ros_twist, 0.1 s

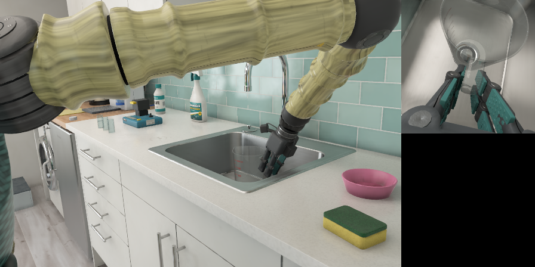R 739 -590 864, 33 34 -88, 71 -70 0, 21. Camera -341 -552 1262, 96 17 -24, 16 -99 -5

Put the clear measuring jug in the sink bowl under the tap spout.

twist: {linear: {x: 0.009, y: -0.002, z: -0.062}, angular: {x: 0.03, y: 0.01, z: -0.08}}
gripper: {position: 0.000}
